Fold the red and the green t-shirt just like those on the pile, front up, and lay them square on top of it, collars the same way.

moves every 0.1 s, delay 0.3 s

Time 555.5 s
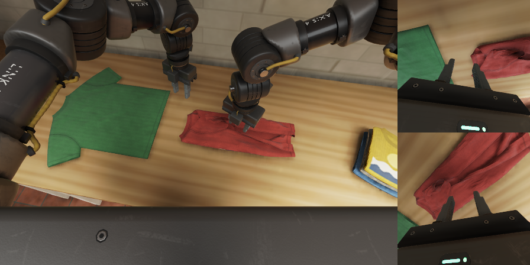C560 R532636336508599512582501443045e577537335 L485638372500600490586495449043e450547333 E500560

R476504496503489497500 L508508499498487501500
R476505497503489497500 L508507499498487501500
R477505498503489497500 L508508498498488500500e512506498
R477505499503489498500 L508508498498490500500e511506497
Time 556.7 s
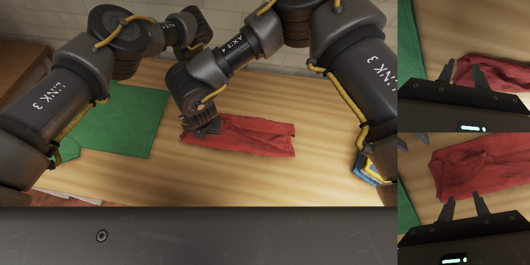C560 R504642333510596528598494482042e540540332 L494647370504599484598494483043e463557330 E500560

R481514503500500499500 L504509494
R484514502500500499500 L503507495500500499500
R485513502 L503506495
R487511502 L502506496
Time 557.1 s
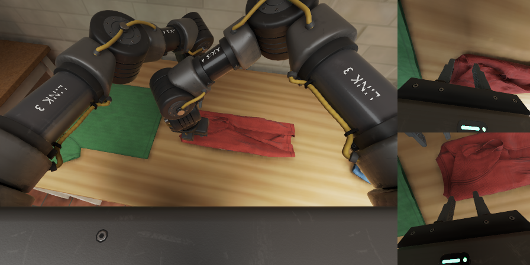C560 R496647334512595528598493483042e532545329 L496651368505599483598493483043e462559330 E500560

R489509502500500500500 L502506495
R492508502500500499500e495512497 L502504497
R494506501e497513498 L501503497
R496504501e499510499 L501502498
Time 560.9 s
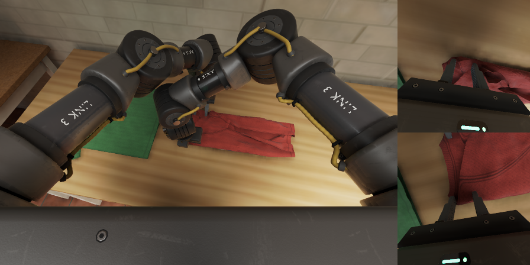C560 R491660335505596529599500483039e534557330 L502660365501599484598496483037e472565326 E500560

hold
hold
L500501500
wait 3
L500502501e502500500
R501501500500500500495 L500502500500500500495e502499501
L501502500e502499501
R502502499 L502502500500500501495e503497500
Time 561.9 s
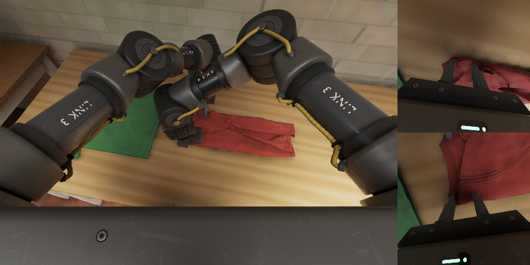C560 R491660335505596529599500483039e534557330 L502660366501599484598496483037e472565326 E500560

R503501499500500500495 L503502500e503498498
R503501500 L502502499500500500495e503502500
R503501500500500500495 L503502499e502504499
R503501500 L503502499500500500495e503502499
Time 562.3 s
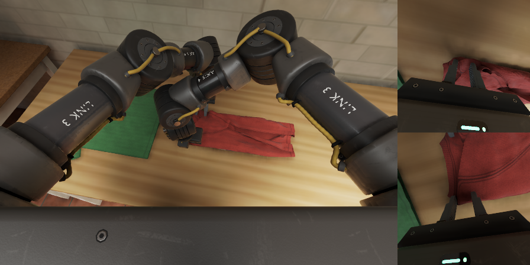C560 R492660335505596529599500483030e535557330 L503660366501599484599497483027e473563326 E500560

R503501500500500500495 L503502499e503501498
R503501500 L503502499500500500495e502501499
R503501500500500500495 L503502499e503501500
R503501500 L503502499500500500496e503501499
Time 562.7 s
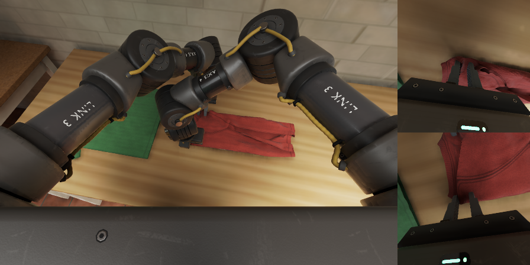C560 R493660334506596529599499483020e535557330 L504660365501599484599496483018e474564326 E500560

R503501500500500500495 L503502499e504501499
R504501500 L503502499500500500497e503500500
R504501500499500500497 L504502499e502499500
R503501500 L503503499499500500504e503500499
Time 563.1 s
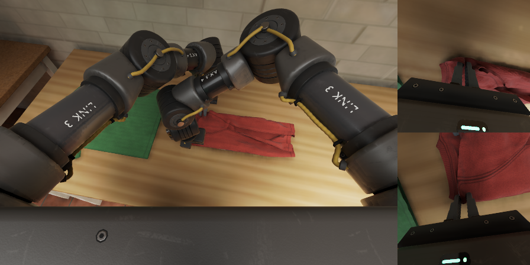C560 R494660334506595529599499483010e536557330 L505660365501599484599496483008e475564325 E500560

R502501500 L503502499e503502498
L502502499500501500500
R501501500500500500497 L502503499500501500497
hold
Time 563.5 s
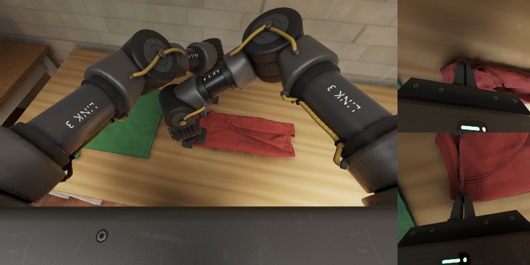C560 R495660334506596528599499483005e537557331 L506660365501599484599496484004e475563325 E500560

L501502500500500500500
hold
hold
R501501500500500500504
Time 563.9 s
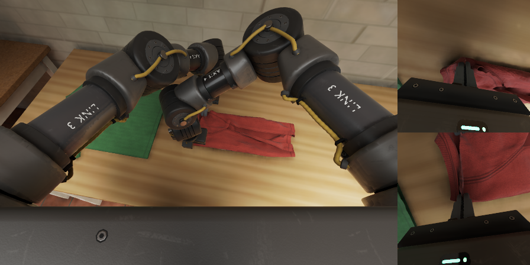C560 R495660334505596529599500483003e537557331 L506660365501599484598496483003e476563325 E500560

L501502500500500500504
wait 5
R500500500 L501501500
R501498500500499500500 L500500500
R502495500500498500500 L500496500500499500500
R503492500500498500500 L501493500500498500500
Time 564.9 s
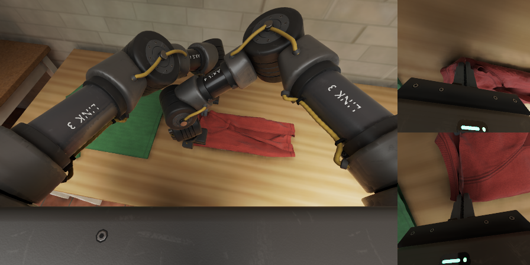C560 R496660334505596529599500483004e537557331 L506660365501599484599497483003e476563325 E500560

R503488500500498500500 L501488500500497500500
R504485499500497500500 L501486500500497500500
R505483499500496500500 L501483500500496500500
R506483499500496500500 L502482501500496500500
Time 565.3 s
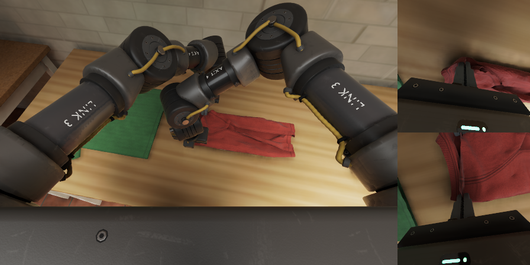C560 R496657334505596529599500485004e539554331 L506657365501599484599497485003e475561325 E500560

R507483499499496500500 L503482500500496500500
R507482499499496500500 L504482500500496500500
R507482499500496500500 L504483500500496500500
R508483499500497500500 L504483501500497500500
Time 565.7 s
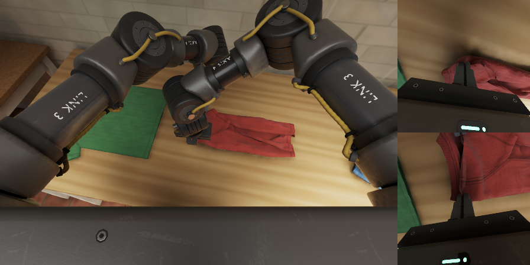C560 R499650334503596529600500491004e542549333 L507651365502599484600497491003e473555327 E500560

R509484499500497500500e509483501 L504483500500497500500
R510484499500496500500 L505484499500497500500
R511484499500496500500 L506484500500496500500
R511484499500497500500 L508484499499496500500
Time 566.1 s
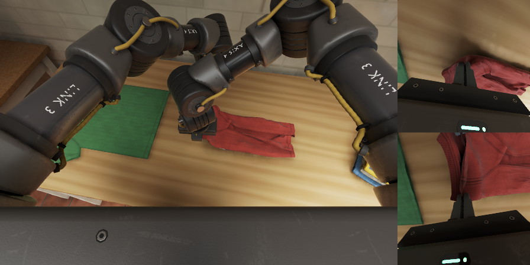C560 R502643333501596529600500495004e546542334 L509644365503599484600497495003e472551327 E500560

R512484499500497499500 L509484500500496500500
R513485499500496499500 L509484499500497500500
R512486499 L509486499500497500500
R512487499500497500500 L509487499500497500500
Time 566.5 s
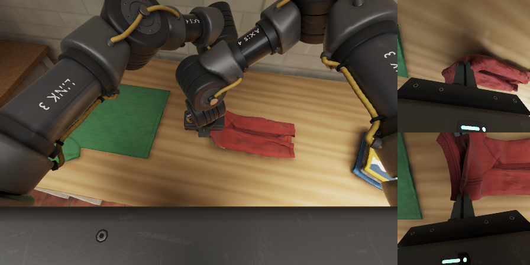C560 R506636333500596529600500500004e551536334 L512637365504599484600497501003e474547327 E500560

R510490499 L508490499
R508492499499498500500 L506492500500498500500
R505495499 L504494500
R504496500500499500500 L502496500
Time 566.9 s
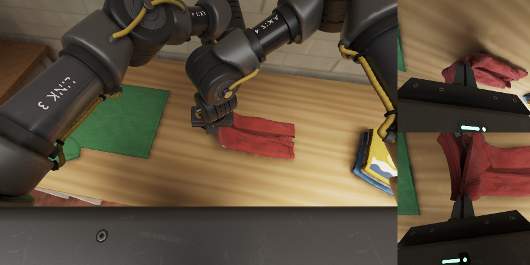C560 R511631333499596529600500504004e557531334 L515632365504599485600497504003e476544326 E500560

hold
hold
hold
hold
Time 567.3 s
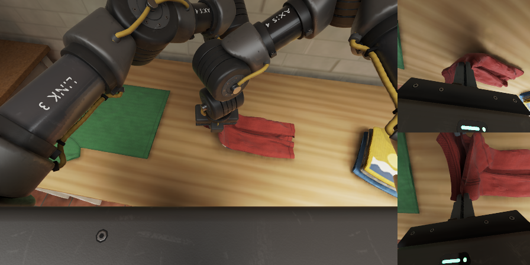C560 R513629333499596529600500506004e560530334 L516630365504599484600497505003e478543325 E500560

hold
B500500498
B500500488
B500500472
L502500499 B500500454
R503500499 L504500499 B500500441
B500500433
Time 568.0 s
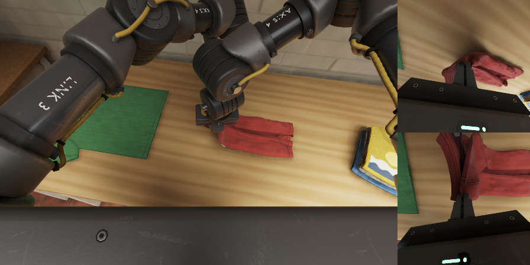C560 R513629333499596529600499506004e560530334 L517630365505599485600496505003e478543325 E500560

R502500499 B500500430
B500500432
B500500442
B500500455
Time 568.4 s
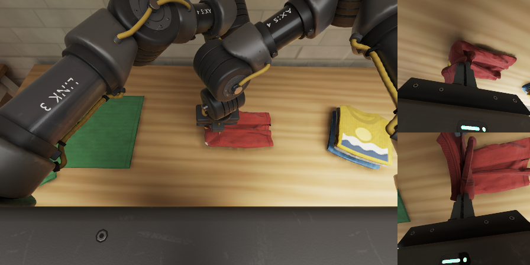C560 R513629333498596529600500506004e559530334 L517630365504599484600497505003e478544325 E500560

B500500471
R498500500 B500500488
R497500500 L497499500
L497499500500500499500
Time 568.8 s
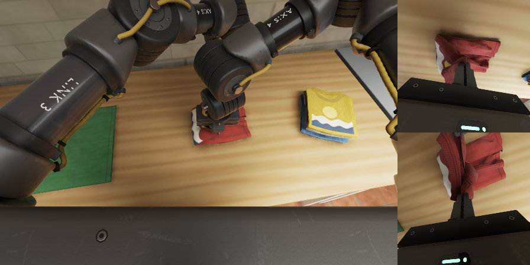C560 R513629333498596529600500506004e559530334 L517630365504599485600497505003e478544325 E500560

hold
hold
hold
hold
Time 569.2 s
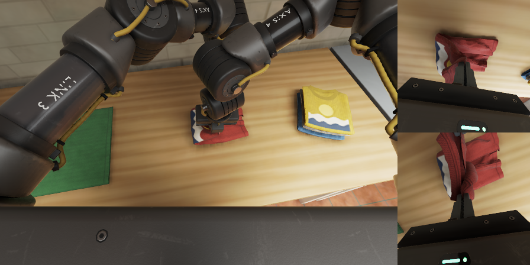C560 R513630333499596529600500506004e560530334 L516630365505599485600496506003e477543325 E500560

R499500500 L498500500
R497500500 L496500501 B500500498
L497500501500499500500 B500500495
R498500500500499500500 L497499500 B500500493
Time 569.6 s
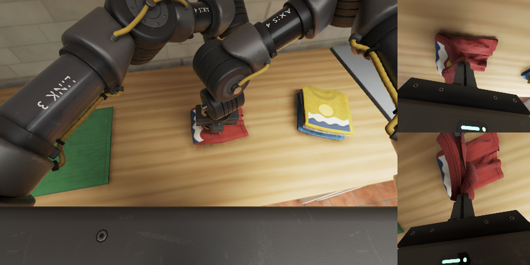C560 R513630333498596529600500506004e559530334 L516630365505599485600496506003e477543325 E500560

R498500500 L497499500 B500500491
R496500500500499500500 L494499501500499500500 B500500489
R493499500500498500500 L492500500 B500500487
R492499501 L490500500500498500500 B500500485
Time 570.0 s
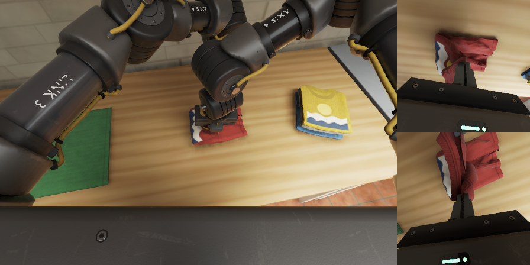C560 R512630333498596529600500507004e559530334 L515630365505599485600496507003e475543326 E500560

R491500501500498500500 L489500501500498500500 B500500484
R490500500500498500500 L487500501500497500500 B500500482
R488500500500497500500 L485500501500497500500 B500500481
R486500500500496500500 L482500501500497500500 B500500479
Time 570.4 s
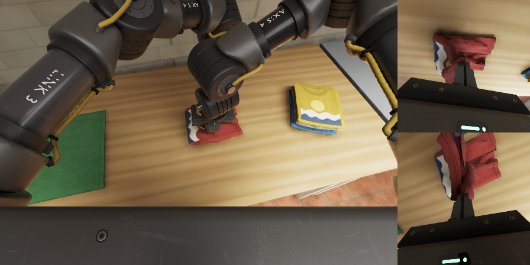C560 R509630333498596529600500509004e557531334 L511630365505599485600496509003e471542328 E500560

R485500500500496500500 L481499501500496500500 B500500478
R485500500500496500500 L480500500500496500500 B500500477
R484499500500496500500 L479500499500496500500 B500500476
R483500500500496500500 L478500499500496500500 B500500475
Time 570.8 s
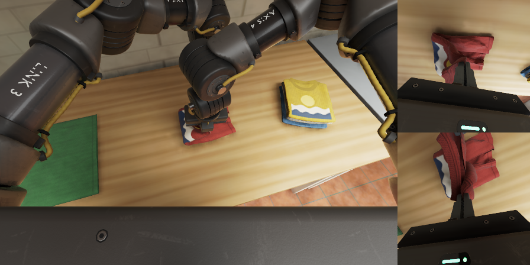C560 R504630333496596529599500514004e553531333 L505630366506599485599496514003e462541330 E500560

R482500500500496501500 L477499500500495500500 B500500475
R481500499500495501500 L476500499500495500500 B500500475
R481499499500495500500 L475500499500495500500 B500500475
R481499498500495500500 L475500498500495500500 B500500475
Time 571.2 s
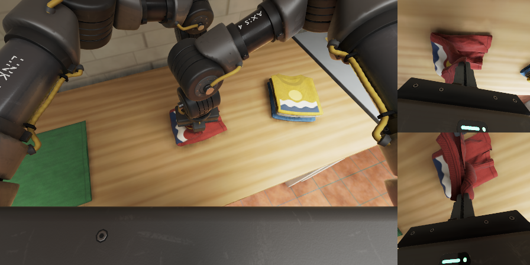C560 R497630333495596528598500520004e548532333 L496630365507599486598496520003e451540333 E500560

R481500498500495500500 L475499497499495500500 B500500475
R481500497500495500500 L475499497500496500500 B500500476
R481500497500495500500 L476500497500496500500 B500500476
R482500497500495500500e485497495 L476500497500495500500 B500500477
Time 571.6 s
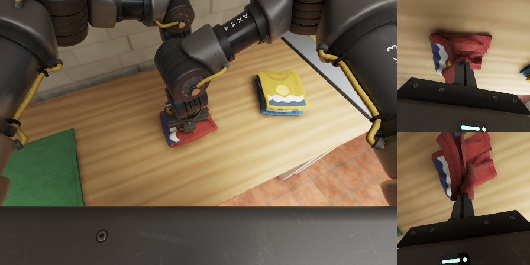C560 R489630332492596528596500527004e543533332 L486630365508599486596496527003e439539333 E500560

R482500497500495500500e485498495 L477500496499495500500 B500500478
R482499497501496500500 L477500496500495500500 B500500480
R483499496500496500500 L478500495500496500500 B500500481
R484500496500496500500 L479500495500496500500 B500500483
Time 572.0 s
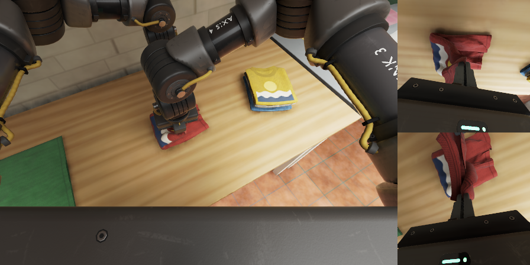C560 R482630331491596527594500534004e537532330 L476630363509599486594496533003e428539333 E500560

R486500496500496500500 L481500496500496500500 B500500484
R487500497500497501500 L483500496500497500500 B500500486
R488500497500497501500 L485500496500497500500 B500500487
R490500497500497500500 L486499496500497500500 B500500490
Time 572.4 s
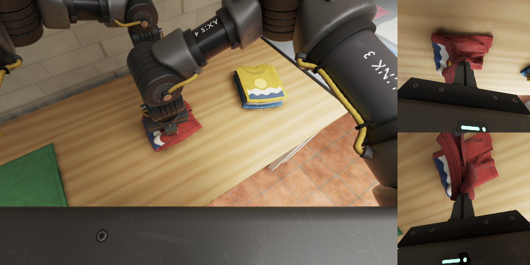C560 R475630330489596527592499539004e533533328 L468630361510599487592496539003e419539332 E500560

R491499497500497500500 L488499497 B500500492
R491499497500498500500 L489499497500498500500 B500500494
R493500497500499500500 L491500497500498500500 B500500496
R495500498500499500500 L493500497
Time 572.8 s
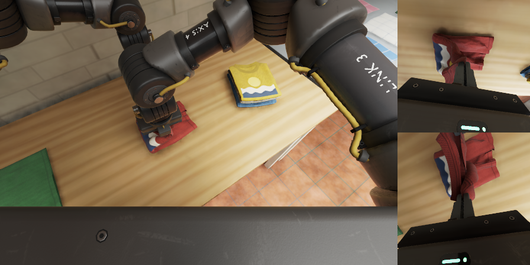C560 R471630328488596526590500543004e530533327 L462630360510599488590496542003e412539330 E500560

R496500499500499500500 L495500498500499500500
R497500499500499500500 L496500499
R498500499 L497500499
hold
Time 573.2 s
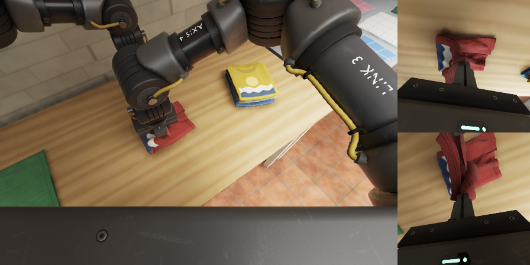C560 R469630328487596526590500544004e528534326 L459630359510599488590496544003e409539329 E500560

hold
hold
hold
R501500501 L500501500
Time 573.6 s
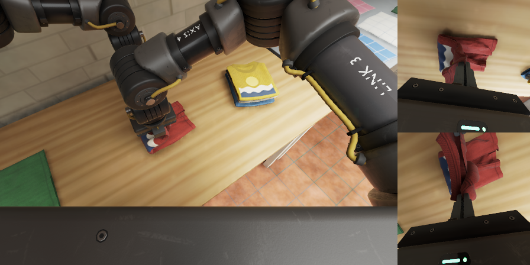C560 R468630327487596526589500545004e527534326 L458630358510599488589496545003e408539329 E500560

R502501502 L500502501500499501500
R504503503499499501500 L501504502499498501500
R506505505499498502500 L502505504499498502500
R508507507499497502500 L502508505498497503500
R509508509499496502500 L503509506498497504500
R510510510499496503500 L503511506498496504500
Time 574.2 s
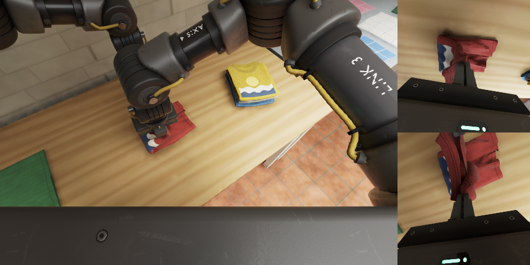C560 R469631329486596525589501546004e530535327 L459632359509599487588498547003e411540330 E500560

R511511510498496503500 L503512506498495504500
R512512510498496503500 L503514506498495504500
R511512510498496503500 L503514506498495505500
R511513509499496503500 L503513505498496505500
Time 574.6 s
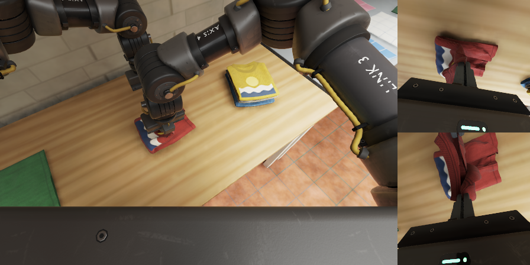C560 R473635332481596522586505551004e537538331 L460636362505599484586504552003e417543332 E500560

R511513509499496503500 L503513504498497504500
R510513508498497503500 L504513505498498503500
R509514508498498503500 L504514504498499503500
R509515508498499503500 L504514504498500503500
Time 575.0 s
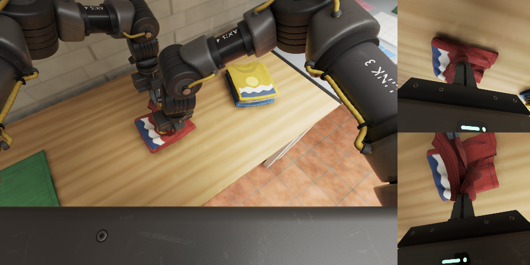C560 R477640336476595519583509556004e546542333 L461642364500598481582510556003e426547333 E500560

R510515508498500503500 L504514504499500503500
R509515507498500503500 L504513504499500503500
R509516507498500503500 L504514504499500503500
R508516506498500503500 L504513503498500502500
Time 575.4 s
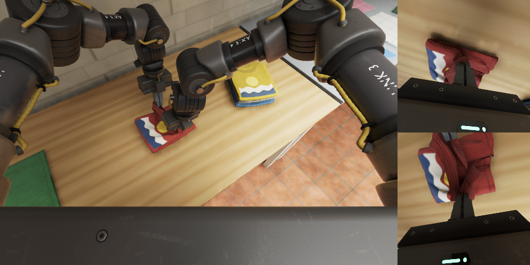C560 R481646340472595516581514557004e553548335 L462647366497598479581515557003e435552334 E500560

R507514505499500503500 L503512503498500502500
R505512504499500502500 L503510502499500502500
R505510503499500502500 L502508502
R503507502 L502506500500500501500
